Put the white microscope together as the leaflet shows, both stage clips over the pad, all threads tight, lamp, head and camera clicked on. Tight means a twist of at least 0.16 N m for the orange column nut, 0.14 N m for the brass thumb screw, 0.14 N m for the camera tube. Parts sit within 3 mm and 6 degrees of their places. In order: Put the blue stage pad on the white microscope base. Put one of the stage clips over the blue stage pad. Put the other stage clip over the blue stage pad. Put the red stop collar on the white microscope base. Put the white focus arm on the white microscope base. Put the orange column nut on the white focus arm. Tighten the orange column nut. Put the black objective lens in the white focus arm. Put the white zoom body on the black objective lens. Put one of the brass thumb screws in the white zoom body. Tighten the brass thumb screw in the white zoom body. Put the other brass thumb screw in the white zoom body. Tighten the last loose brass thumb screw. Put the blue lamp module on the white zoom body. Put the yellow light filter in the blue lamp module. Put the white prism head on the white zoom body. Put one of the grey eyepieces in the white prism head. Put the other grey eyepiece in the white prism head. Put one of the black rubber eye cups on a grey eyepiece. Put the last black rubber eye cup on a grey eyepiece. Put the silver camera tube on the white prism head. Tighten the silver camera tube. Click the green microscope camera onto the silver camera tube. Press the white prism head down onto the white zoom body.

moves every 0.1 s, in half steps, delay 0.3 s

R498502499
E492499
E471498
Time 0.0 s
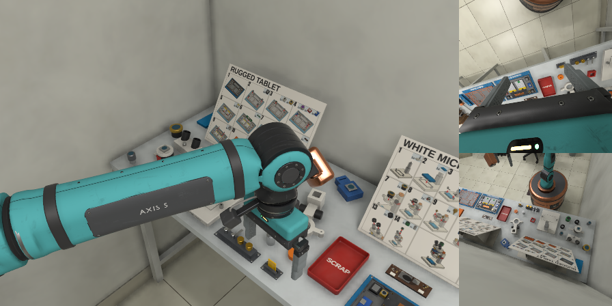C539 R514658369500600500436500577110

E440496
E407494
E378492
E358491
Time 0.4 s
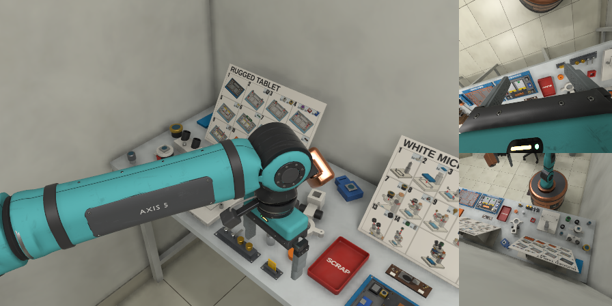C539 R514658369500600500436500577110

E349490
E351490
E364491
E387493
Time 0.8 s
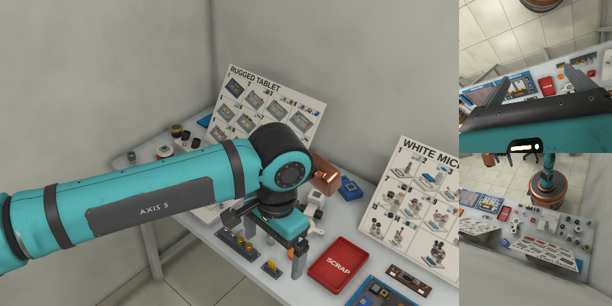C539 R514658369500600500436500577110

E419495
E453497
hold
hold
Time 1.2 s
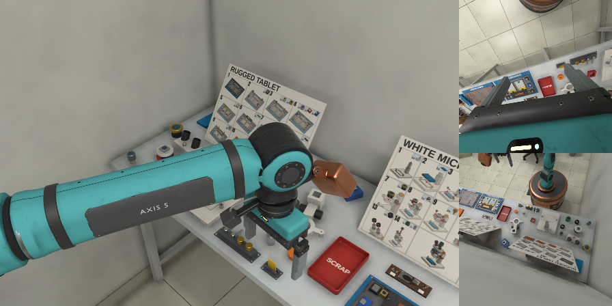C539 R514658369500600500436500577110

hold
hold
hold
hold
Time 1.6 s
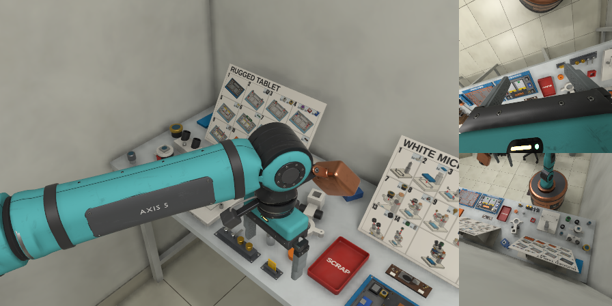C539 R514658369500600500436500577110

E503504
E517523
E541554
E567589
E587615
E595627
E591621
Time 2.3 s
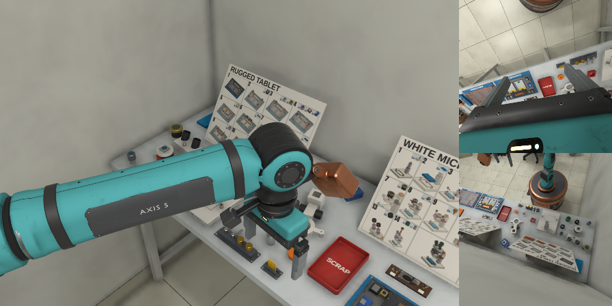C539 R514658369500600500436500577110

E573598
E547563
hold
hold
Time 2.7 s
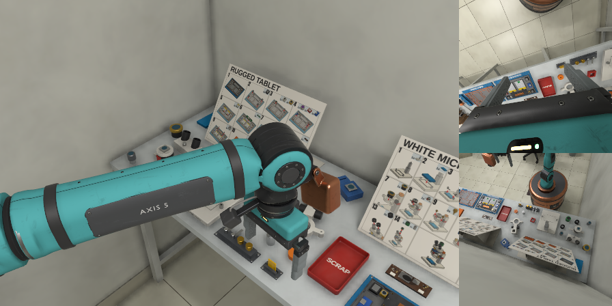C539 R514658369500600500436500577110

hold
hold
hold
hold
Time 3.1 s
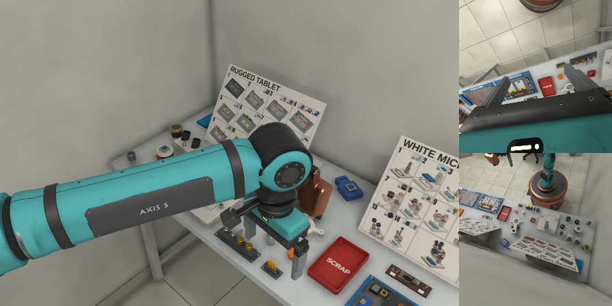C539 R514658369500600500436500577110

R497504519
R495506543
R493510577
R491512602
R488516618
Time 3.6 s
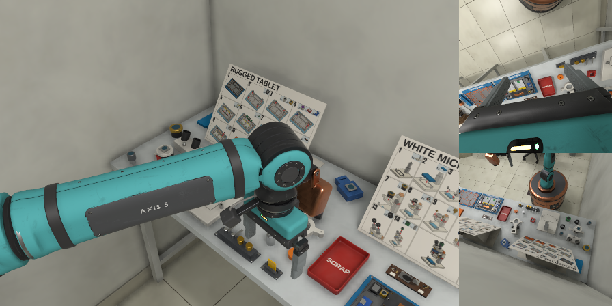C539 R514658372500600500436500577110

R488518623
R487520625
R487522625
R487522625
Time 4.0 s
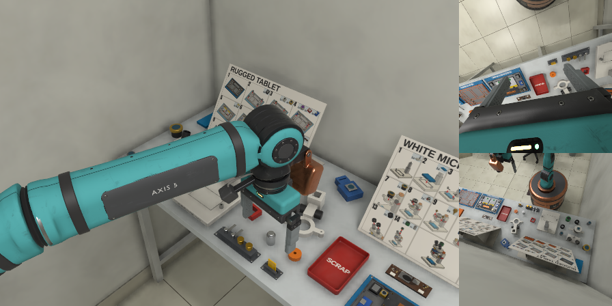C539 R513660390500600499436501577110

R489520626
R490520627
R490518627
R488518626
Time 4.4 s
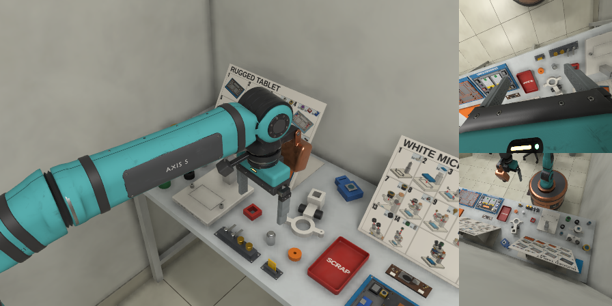C539 R511663408500600499436501577110

R487516622
R488514605
R490512580
R494506547
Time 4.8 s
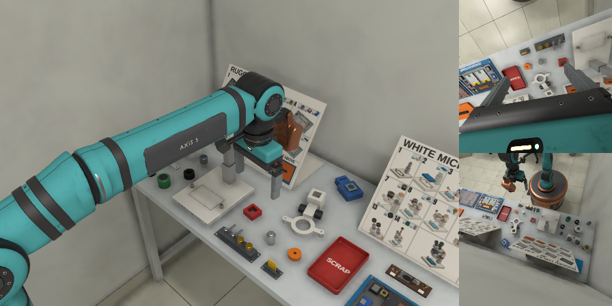C539 R510667432500600499436501577110

hold
R498500506
hold
hold
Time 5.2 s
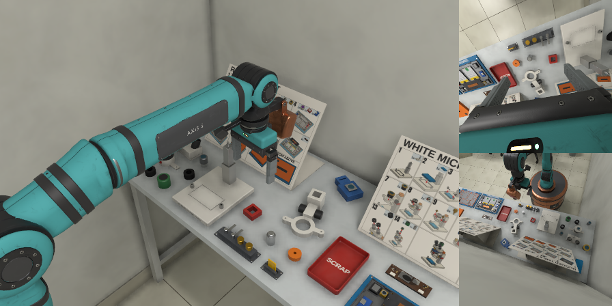C539 R508668442500600499436501577110

hold
hold
hold
R499500494
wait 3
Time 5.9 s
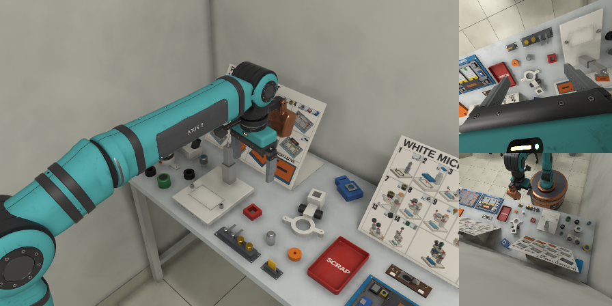C539 R508668443500600500436500577110

hold
R488500511501494498500
R476500529501484498500
R460500553500472500500
R449500572500464500500
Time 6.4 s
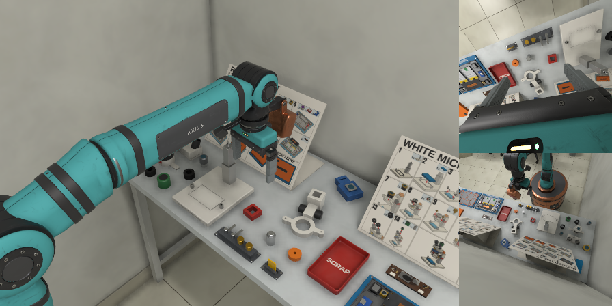C539 R508668442500600500436500577110

R442500586500458500500
R438498590500456500500
R437498590501454502500
R434498591501456502500
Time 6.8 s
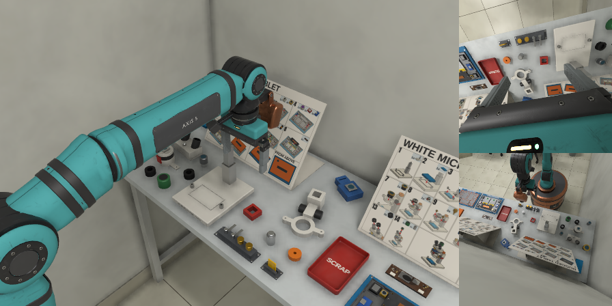C539 R501668454501600500422501563110

R433500590501456502500
R434498589500456500500
R437498590500454500500
R438496592501454502500
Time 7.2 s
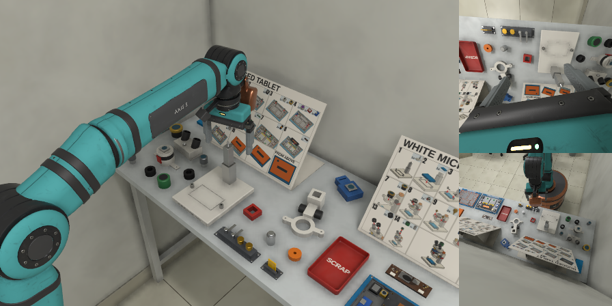C539 R492667467500600500410501544110

R439494589502454501500
R438496590502456502500
R435496591502456500500
R434498594500456500500
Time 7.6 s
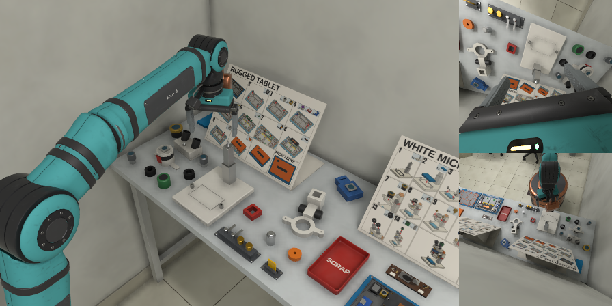C539 R480667485500600499401501515110

R435496594500456500500
R435498592500456502500
R435498590502454502500
R437498589502456500500
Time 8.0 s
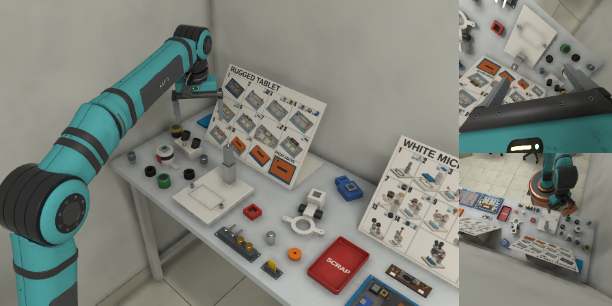C539 R470666500501600500401501490110

R448500574500462500500
R460500557500470500500
R477500532
hold
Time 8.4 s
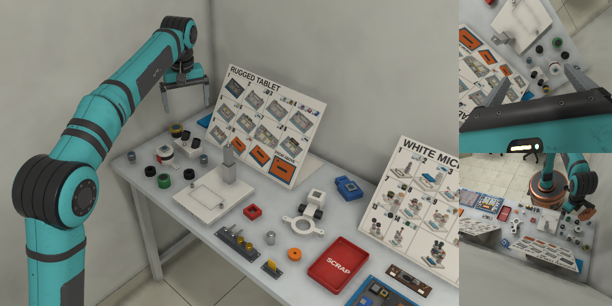C539 R459666516501600500406501465110

hold
hold
hold
hold
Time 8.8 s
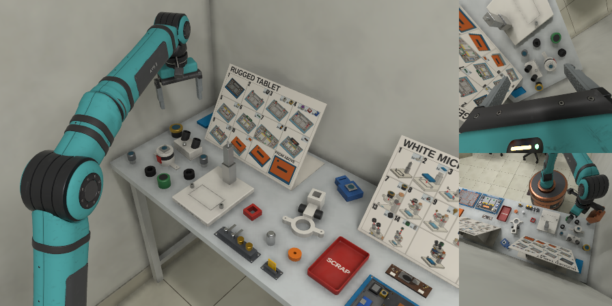C539 R457666520500600500409500458110

hold
R499500493 B501501500
R500500491 B501502500
R501500489 B502503500
R500500487 B502504500
R500500485 B503504500
R501500483 B503505500
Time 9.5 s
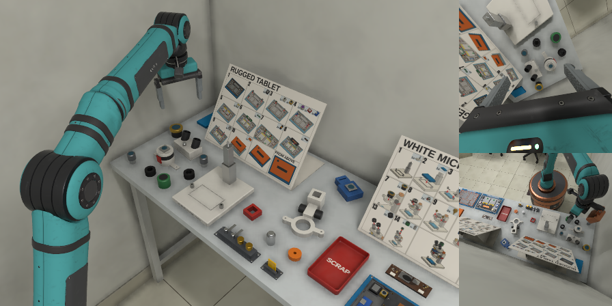C539 R456666520500600500409500458110

R505500480 B504505500
R506500478 B504506500
R507500475 B505507501
R506500472 B505508500
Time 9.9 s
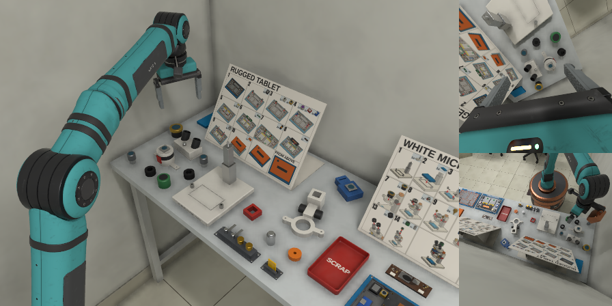C539 R456666520501600500409501458110

R507500470 B505508500
R508500468 B506509500
R509500467 B507511500
R506502468 B507512499
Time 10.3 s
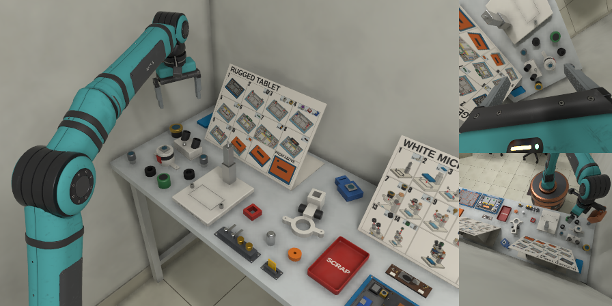C539 R456666521501600500409501458110

R505500465 B507512499
R505496460 B507512500
R505500460 B507512500
R503500460 B507513500
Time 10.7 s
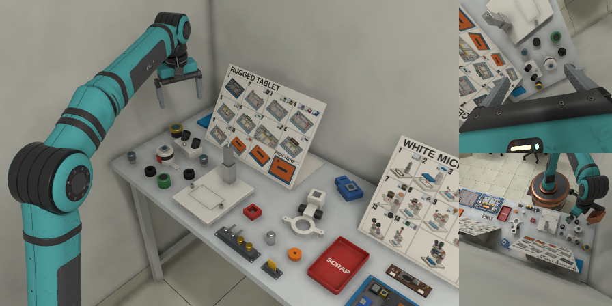C539 R457666521500600500409500458110

R504498458 B508513500
R505498456 B509514500
R507500455 B509514500
R506500454 B509514500
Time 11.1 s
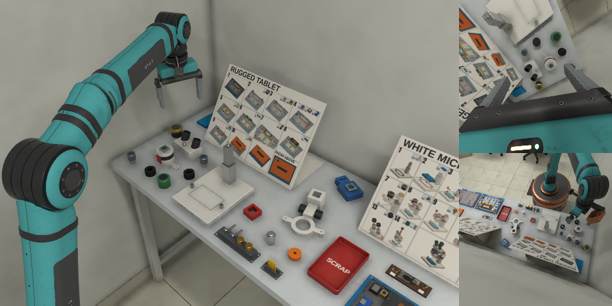C539 R456666521500600500409500458110

R506498454 B509514500
R506498452 B509514500
R506498452 B509515500
R505500452 B509515500
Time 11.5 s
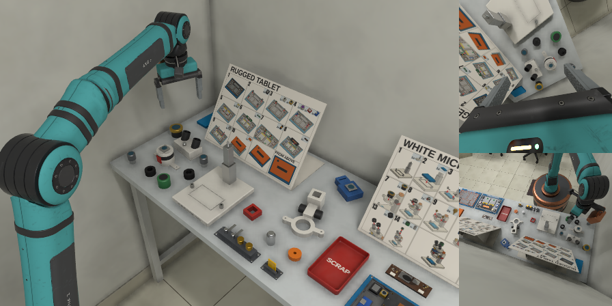C539 R456666521500600500409500458110

R505500452 B509515500
R507500451 B510515500
R507500451 B510515500
R506500452 B509515500
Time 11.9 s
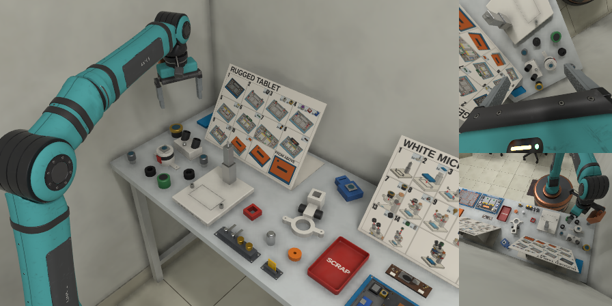C539 R456666521500600500409500458110

R505498452 B509515500
R505498452 B509515500
R506498452 B509515500
R506500452 B509514500
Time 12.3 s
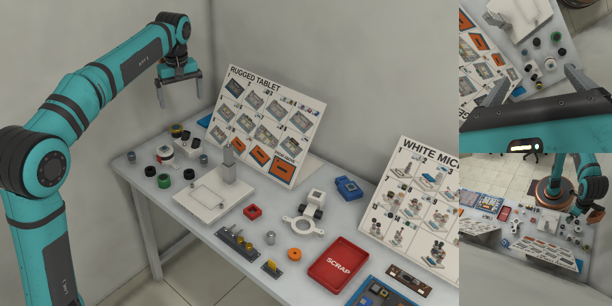C539 R456666521500600500409500458110

R506500454 B509514500
R506500454 B509514500
R505500456 B509514500
R507500457 B508513500
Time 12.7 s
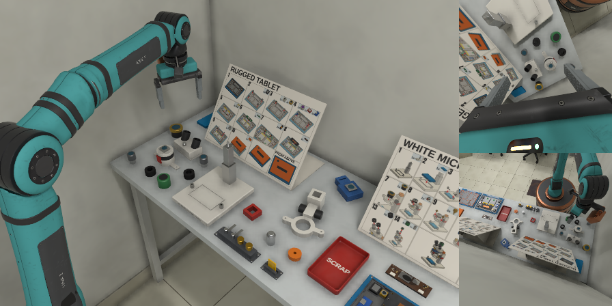C539 R456666520500600500409500458110

R506498459 B508512500
R506500459 B508512500
R504500462 B508512500
R504500462 B507511500
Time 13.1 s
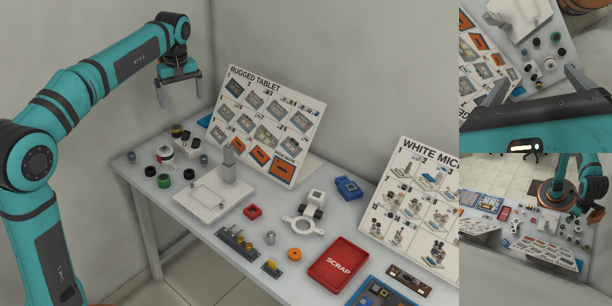C539 R457666520500600500409500458110

R504498462 B506511500
R505498465 B506510500
R503500469 B506510500
R503500470 B506509500
